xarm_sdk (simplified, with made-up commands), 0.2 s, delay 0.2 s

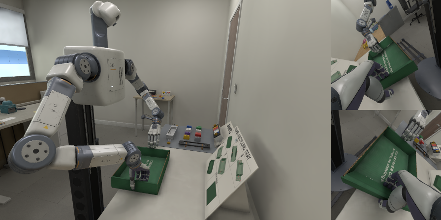R 286 -155 26, -1 -17 -99, 8 98 -17, 38, tips 15 21 124, 21 73 125, 4 74 125, -12 74 122, -27 73 109. L 265 174 71, 2 -13 -99, -6 99 -13, 40, tips 15 -19 124, 21 -74 125, 4 -75 125, -13 -75 121, -28 -77 110. Base. Camera 558 -808 588, -20 94 -26, 98 21 3
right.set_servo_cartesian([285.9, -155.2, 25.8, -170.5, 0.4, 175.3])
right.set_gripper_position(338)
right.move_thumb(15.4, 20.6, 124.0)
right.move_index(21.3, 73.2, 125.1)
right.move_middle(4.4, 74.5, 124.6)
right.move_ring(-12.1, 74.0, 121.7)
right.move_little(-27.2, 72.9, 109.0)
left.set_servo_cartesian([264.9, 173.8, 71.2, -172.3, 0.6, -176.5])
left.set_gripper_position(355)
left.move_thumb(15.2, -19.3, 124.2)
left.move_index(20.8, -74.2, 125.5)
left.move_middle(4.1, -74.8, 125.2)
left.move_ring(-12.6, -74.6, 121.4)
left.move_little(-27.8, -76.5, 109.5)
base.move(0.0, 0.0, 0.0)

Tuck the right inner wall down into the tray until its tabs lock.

right.set_servo_cartesian([286.4, -156.8, 22.5, -166.6, -0.1, 175.3])
right.set_gripper_position(175)
right.move_thumb(15.5, 30.8, 122.4)
right.move_index(20.3, 69.1, 124.2)
right.move_middle(4.4, 72.0, 124.7)
right.move_ring(-12.1, 71.5, 121.4)
right.move_little(-27.2, 71.0, 109.0)
left.set_servo_cartesian([264.2, 176.2, 60.1, -173.9, -0.2, -176.5])
left.set_gripper_position(393)
left.move_thumb(15.3, -19.2, 124.2)
left.move_index(21.3, -74.1, 125.5)
left.move_middle(3.9, -83.1, 129.2)
left.move_ring(-12.5, -74.3, 121.6)
left.move_little(-28.0, -76.6, 109.6)
base.move(0.0, -0.1, 0.0)
